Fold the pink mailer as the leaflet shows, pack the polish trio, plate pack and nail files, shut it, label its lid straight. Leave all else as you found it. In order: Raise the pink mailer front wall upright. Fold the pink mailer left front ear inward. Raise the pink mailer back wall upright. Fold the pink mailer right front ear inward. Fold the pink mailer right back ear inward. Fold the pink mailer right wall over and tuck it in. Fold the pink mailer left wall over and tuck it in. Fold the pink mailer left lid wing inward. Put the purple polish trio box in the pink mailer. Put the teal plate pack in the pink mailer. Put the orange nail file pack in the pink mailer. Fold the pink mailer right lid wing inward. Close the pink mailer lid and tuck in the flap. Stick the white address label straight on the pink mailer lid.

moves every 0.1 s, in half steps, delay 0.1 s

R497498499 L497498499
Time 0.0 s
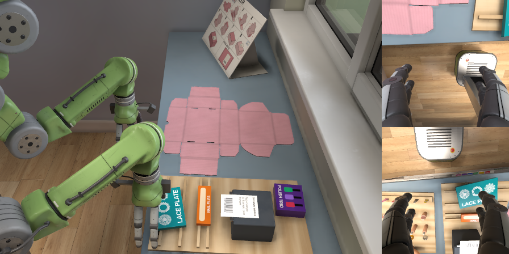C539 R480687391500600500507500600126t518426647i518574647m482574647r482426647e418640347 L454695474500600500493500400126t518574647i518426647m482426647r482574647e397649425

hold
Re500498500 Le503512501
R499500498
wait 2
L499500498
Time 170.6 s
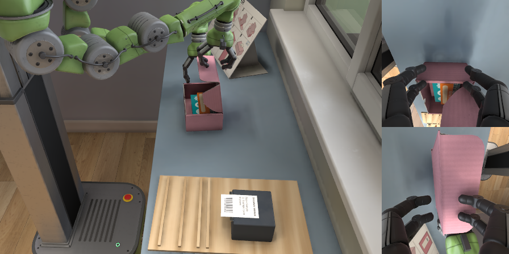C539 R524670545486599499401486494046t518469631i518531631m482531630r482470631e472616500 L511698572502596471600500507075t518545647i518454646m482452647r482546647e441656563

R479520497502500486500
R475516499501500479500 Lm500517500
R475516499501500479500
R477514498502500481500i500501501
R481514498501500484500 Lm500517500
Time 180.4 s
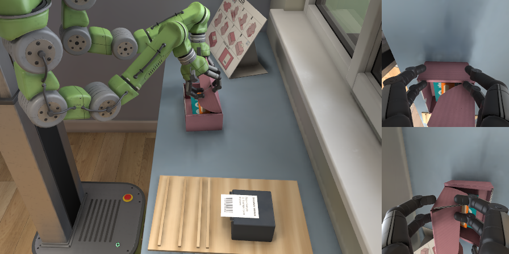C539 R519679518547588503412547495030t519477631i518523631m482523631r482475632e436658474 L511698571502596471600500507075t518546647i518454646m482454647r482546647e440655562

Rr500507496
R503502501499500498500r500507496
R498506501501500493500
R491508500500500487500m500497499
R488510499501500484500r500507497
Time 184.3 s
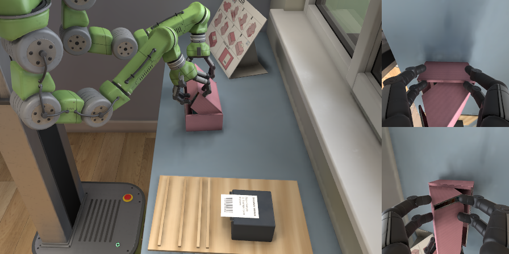C539 R509685519544590503410544495046t519469630i518531631m482530630r482470631e430661471 L511698571502596471600500506075t518546647i518454646m482454646r482546646e440655562

R496514573499498498500
R493516586m500500501r500499500 Lm500502502
R490526594500492500500t499499504r500498500 Lm500500502r500499502
R506504504500500500500 L506506504500500500500m500499502r500495502
R515500481t499495510i500496500m500499500r500498500 Lm500490501r500477505
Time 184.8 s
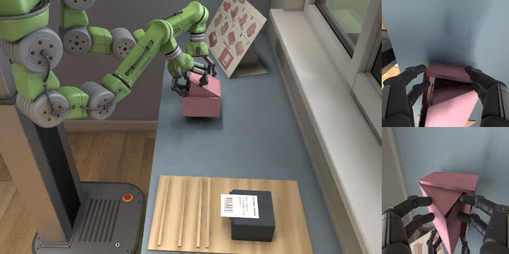C539 R507684532548588502412548499046t519473623i518534631m482531631r482471631e432660479 L510699575502597474599501514075t518546647i518454646m482465647r482568643e440656563

Rt499496506 Lm500492500r500476503
Lm500495499r500479502
Rm500499499 Lr500478501
Lm500498499r500477501
Rt500499501m500500499 Lm500498499r500477500
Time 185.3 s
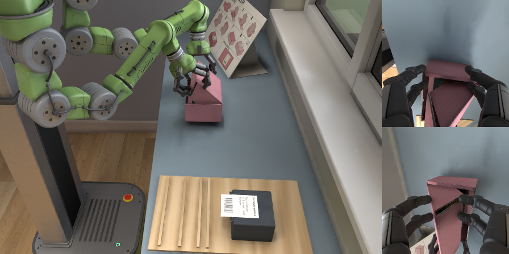C539 R509684529548588501412548500046t518468633i518531631m482531631r482469631e432660477 L511698576504597475599500514075t518545647i518454646m482455647r482555647e440655563

Lr500477499
Rt500499500 L496508491500506504500r500477499
Lr500478499
Rt500499500m500499501
R498500505t500498500 Lm500501500
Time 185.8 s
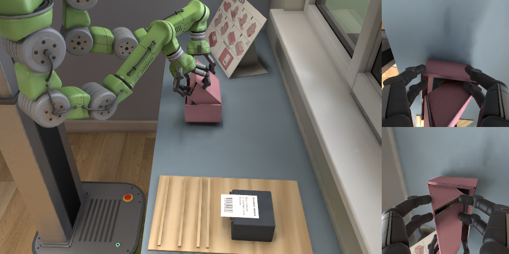C539 R509684529548588501412548500045t518469632i518531631m482531630r482469631e432660477 L511698576503597474599500514075t518546647i518454646m482453647r482546646e440655563

Rt500498500
R499500503 Lr500483500
R500502500t499499500 Lr500484500
R499506498t499499499m500500501
R500508496500498500500 Lr500486500
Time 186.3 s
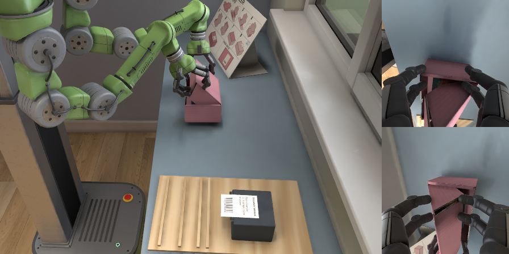C539 R509684529547588501412547500046t519469631i518531631m482531630r482469631e432660477 L511698576503597474599500514076t518546647i518454646m482454647r482543646e440655563

R500510496 Lr500487501
R499510494r500501500 Lr500489501
R499510494
R499510494 L494508496r500491500
R499508494t500500499 L493504499r500492500
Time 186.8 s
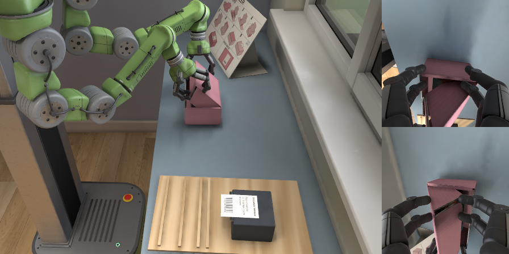C539 R509687527547588501412547500047t518468631i518531631m482531631r482468631e431662475 L511698576503597474599500512076t518546647i518454646m482454647r482541647e440655563

R500504496t500501499r500502500 L494500501r500493500
R500502496t500501500i500499499 L495494503r500496500
R501502493t500503501i500495499m500495499r500505499e499504498 L497490504r500500501e504482503
R501500493t500503500i500494498m500494498r500506498e499502498 L499490503r500507500e503484501
Rt501500500i500502500m500499499r500499500e500500500 Lr500509500e503494501
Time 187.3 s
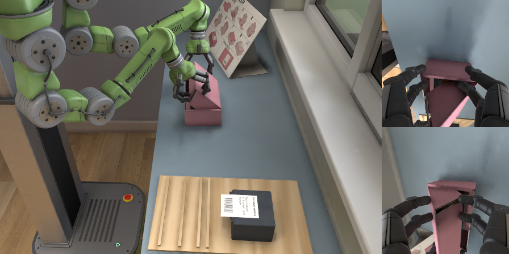C539 R509688526547588501412547499044t518469630i518530630m482532631r482469631e430663474 L510697577502597474599501511076t518546647i518454646m482454647r482536647e440653563

R498500496i500504501r500499500 Lr500508499
hold
Rt500499500 Lr500503500
hold
Rm500499501 Lr500501500
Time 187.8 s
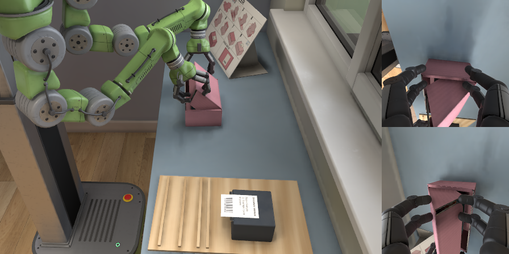C539 R509688525547588501412547499046t519469630i518531631m482531630r482468630e430663474 L510696577501597474599502511076t518546647i518454646m482454647r482545647e440652563

Rr500501500
hold
R499498498496502500500 L503498501498506501500
R499496498488504499500 L511500508496516500500
R499496498484508499500 L512504510497516499500
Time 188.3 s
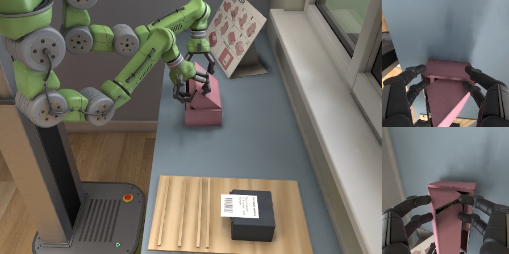C539 R509688525547588500412547499046t519469630i518531631m482531631r482468631e430662474 L511696577500596474600502509075t518546647i518454646m482454647r482546647e441651564

R497498499482510500500 L504506505
R496496500482510500500 L499512498
R496496500484508499500r500501500 L496524497
R497498504488506499500 L496526497
R499500507496502500500 L495526498
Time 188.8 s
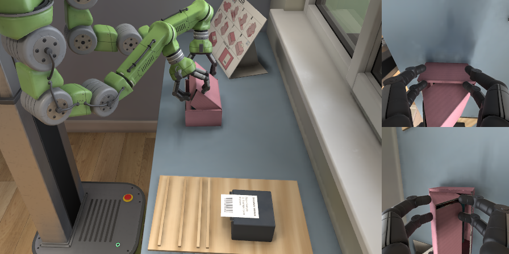C539 R509687525547587482412547498046t519469630i518531631m482531631r482468631e433658480 L513698578500596472600500502075t518546647i518454646m482454646r482545646e443652565

R502502513r500502500 Lm500500501r500501501
R503502519
R501502524m500499499 Lr500501502
R500500527 L495522494502502504500
R501500520 Lm500501502
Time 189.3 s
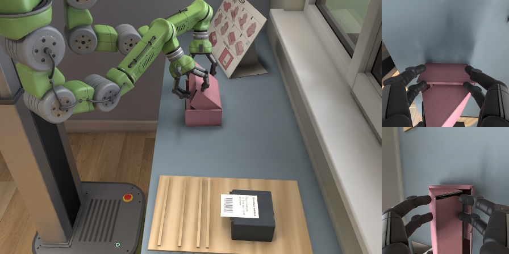C539 R509687529547586480412547498046t519469630i518531631m482531631r482469631e434657484 L513699579501596472600500502075t518546647i518454646m482453646r482546645e444653566

Lm500502502r500500502
R501500502r500502499
Lr500499502
Rm500499500
R500502504504498500500
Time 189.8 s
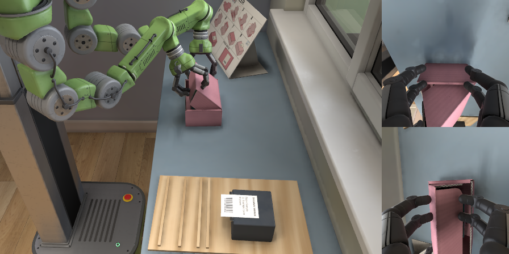C539 R508687532547586480412547498046t519469630i518531631m482531630r482469631e435656486 L513699579500596471600500502075t518546647i518454646m482453646r482547646e444653566

R501504515511494499500
R501506520515492499500 Lm500503501r500499502
R498506519520490499500r500501500 Lr500498502
R500508513519490497500
R504510507515492499500
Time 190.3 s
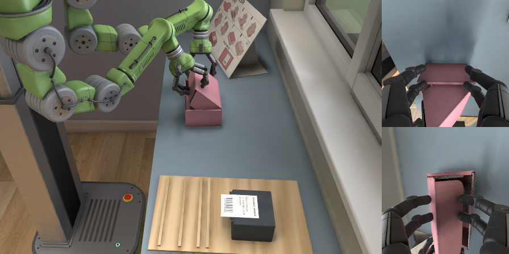C539 R508688536548588492412548498046t519469630i518531631m482531630r482469630e434659484 L513699579501596471600500502075t518546647i518454646m482453647r482547647e444653566

R505508502511494499500m500499501
R504504500 Lm500503501
Lr500497501
Rr500500499
Rr500499500 Lm500504501
Rm500499500
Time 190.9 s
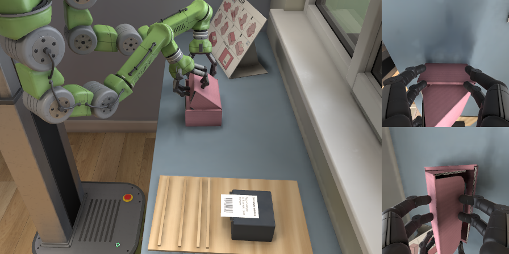C539 R509689538549587501413549498046t519469630i518531631m482531631r482470630e432661481 L513699579501596471600500502075t518546647i518454646m482453647r482547647e444653566

hold
Lr500496501
hold
R501510497499500507500t500499501i500501501m500501501r500499501
R500524496500500518500 Lm500505501
R498532496500500527500m500501501r500499501
R495530498499500530500m500501500 Lr500495501
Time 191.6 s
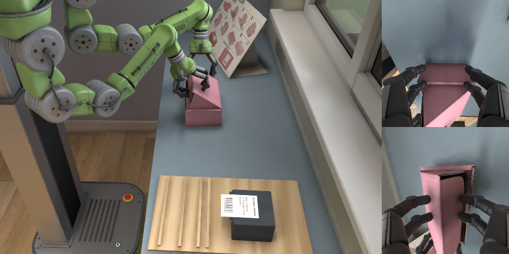C539 R508692537541591501409541498049t519467631i518532632m482532632r482468631e434661482 L513699579501596471600500502075t518546647i518454646m482453647r482547647e444653566

R493526499499500534500
R495524498500500536500i500500499r500499500
R494522496500500536500
R489520496499500534500t499500501i500499499m500499499r500499501
R490514498500502527500 Lr500494501
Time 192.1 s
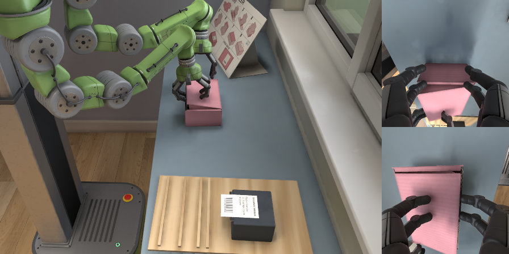C539 R505699537511599500401511497049t519467631i518533631m482533632r482467631e443655485 L513699579501596471600500502075t518546647i518454646m482453647r482547646e444653566

Lm500506501
hold
Rr500502500 Lm500507501
hold
R495504498500500504500
R486506498499500512500 Lm500507501r500494502
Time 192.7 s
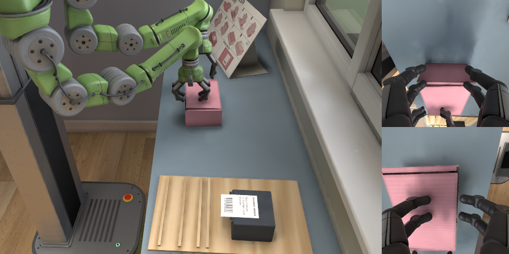C539 R504700537502600500400502498049t518468632i518533631m482533631r482467631e447652486 L513699579500596471600500502075t518546647i518454646m482453647r482547646e444652566

R481510498500500513500t501500500 Lm500508501
R481510498501500511500
R488508497r500501501
Rr500501501
R499504498499500503500
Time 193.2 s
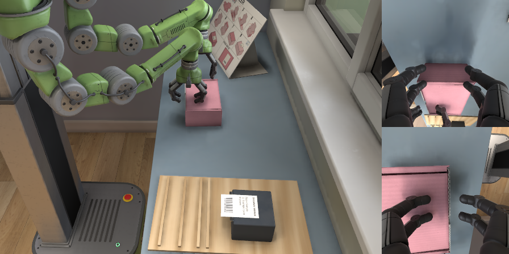C539 R500701537494600500400494498049t519467631i518533631m482532631r482468631e447652486 L513698579501596471600500502075t518546647i518454646m482453647r482547647e444653566

Lm500508500r500493501
R499504498
Lm500509500
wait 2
R500466496t500502500i500497499m500497499r500503499
R503430483500500500500t500505499i500492498m500492498r500508498
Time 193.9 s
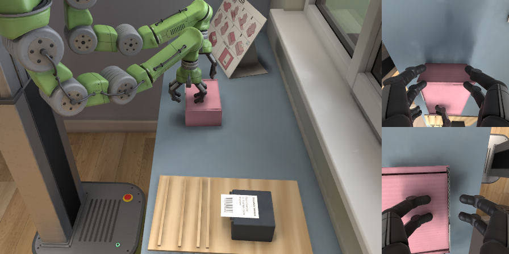C539 R500701537494600500400494498049t519467631i518533631m482532631r482468631e447652487 L513699579501596471600500502075t518546647i518454646m482453646r482547647e444653566

R516430441501500493500t500508498i500488496m500488496r500512496 Lm500510501r500493501
R523458397499500489500t500500499i500501500m500501500r500498500 L494520492
R528472375498502487500r500495501 L494504492
R530478370497502486500i500507502m500507502 L494486492m500510501r500492501
R530478370497502486500e467500438 L498468496m500503500e501492497
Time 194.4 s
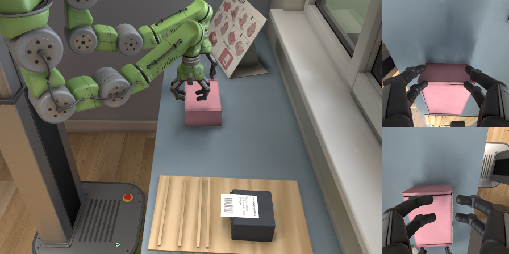C539 R504688518500600500400500499041t519471630i518528630m482528629r482472630e443648476 L513698579500596471600500502075t518546647i518454646m482458647r482546647e444652566

R525478370499502485500 L504452505m500495500r500500499
R525482370499502485500 L521452525499506498500m500493500r500505500
R526486367497504486500 L539456543497512495500m500493500r500506500
R529490368497504486500 L552462552497514495500r500504500
R531494367497502484500 L555464553497514495500m500498499
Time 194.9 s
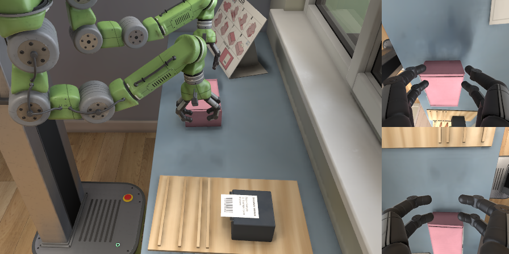C539 R512683483514599501401513501045t519469630i518531630m482531630r482470630e435650461 L517688584500596471600500497076t518546647i518454646m482456647r482544647e450645569

R528498366497502484500 L553462554498514492500
R526500367497502486500 L547462551498512492500
R526502367497504486500 L528474531
R527504369497504486500 L506490508501502497500
R526508367499502485500
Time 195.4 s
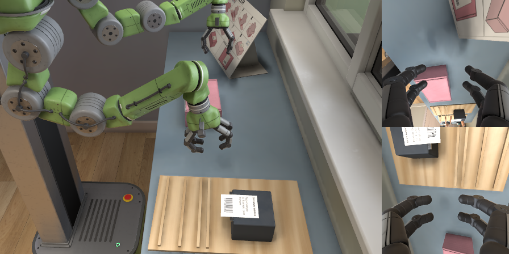C539 R520683447527596499404527503045t519469630i518531630m482531630r482470630e433654451 L531679597500595468599495486076t518546647i518454646m482454646r482545647e464635580

R526508367498502483500
R526510367497504484500
R525508379497504486500
R516504423499502489500
hold
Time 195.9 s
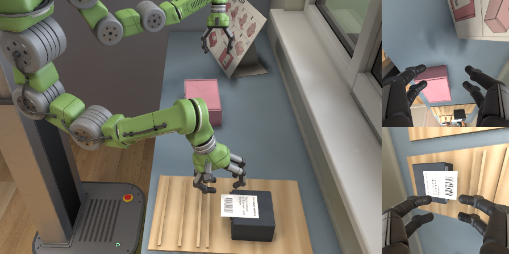C539 R528685412539592498408539505045t519469630i518531630m482531630r482470630e438656440 L531679596501595469599495486076t518546647i518454646m482454646r482545647e464636580

hold
hold
hold
R499500498
hold
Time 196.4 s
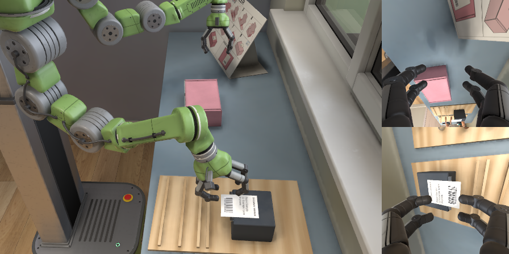C539 R529685409541591498409541505045t519469630i518531630m482531630r482470630e438657439 L531679597501595469599495486076t518546647i518454646m482454646r482545647e464636580

hold
hold
hold
R496498500
R494498501
hold
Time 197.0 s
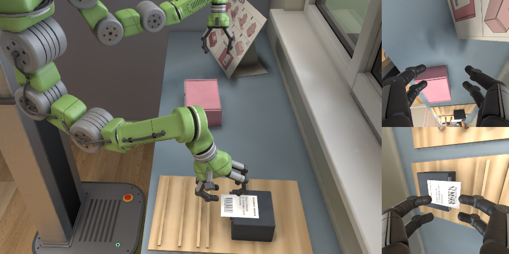C539 R529685409541591498409541505045t519469630i518531630m482531630r482470630e438657439 L531679597501595469599495486076t518546647i518454646m482454646r482545647e464636580

R498498501
hold
hold
R498530501
R496560502
R499568503
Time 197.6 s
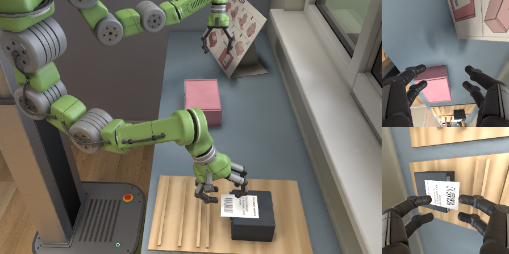C539 R528690409540591498409541505045t519469630i518531630m482531630r482470630e437658440 L531679597501595469599495486076t518546647i518454646m482454646r482545647e464636580

R503558501
R504536498
R508514498
R523504498
R537500498
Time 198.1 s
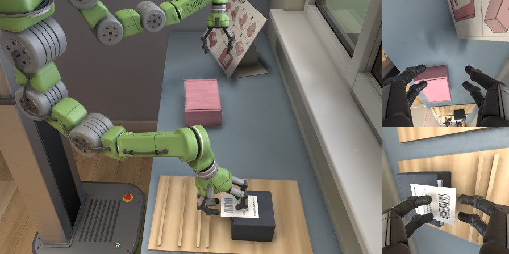C539 R531700409541591498409541505045t519469630i518531630m482531630r482470630e436662441 L531679596501595469599495486076t518546647i518454646m482454646r482545647e464636580

R526498498
hold
R497500499
R497498499
R497498499500502500500
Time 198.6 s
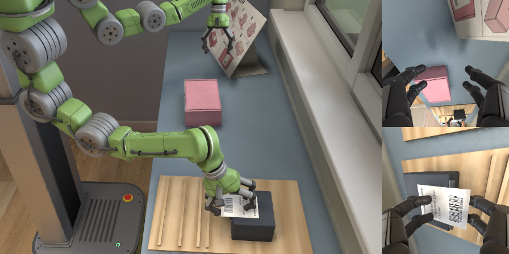C539 R535701409541591498409541505045t519469630i518531630m482531630r482470630e440661439 L531679596501595469599495486076t518546647i518454646m482454646r482545647e464636580

hold
hold
R496496500t500505500i500498500m500498500r500502500
R494494501t500507500i500495500m500495500r500505500
R491492500
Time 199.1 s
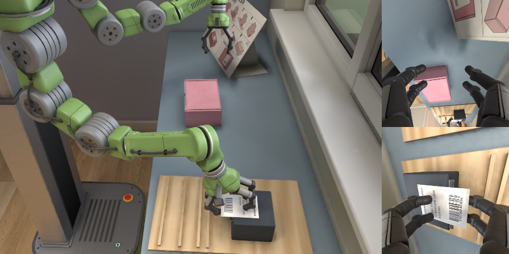C539 R535700409541591498409541506042t519472630i518530630m482530630r482470630e440661439 L531679596501595469599495486076t518546647i518454646m482454646r482545647e464636580

R493492499i500495500m500495500r500505500
R493492499i500495500m500495500r500505500
R493492499t500501500i500495500m500495500r500505500
R493492499t500501500i500495500m500495500r500505500
R491492500t500502500i500495500m500496500r500505500
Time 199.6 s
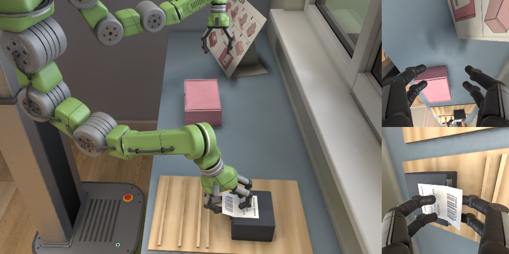C539 R533698409541591497409541506030t519477630i518523630m482522630r482478630e439661440 L531679596501595469599495486076t518546647i518454646m482454646r482545647e464636580

R491492500t500503500i500495500m500496500r500505500
R493492499t500503500i500495500m500496500r500505500
R494490501t500504500i500495500m500496500r500505500
R494492501t500504500i500495500m500496500r500505500
R491492500t500504500i500495500m500496500r500505500
